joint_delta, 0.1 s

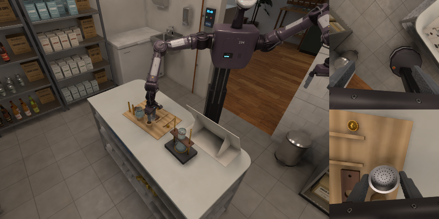R joints 72 76 -112 74 -50 6 25, 378 -559 122, 0 0 -100, 91 -41 1, 57. L joints -23 139 22 90 -78 44 115, 481 392 535, 0 0 -100, 0 -100 0, 110. Torso joints 918. Base. Camera 1409 -354 1087, -76 -8 -65, -10 99 0

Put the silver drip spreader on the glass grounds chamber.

R504502503506494497501489 B500500500
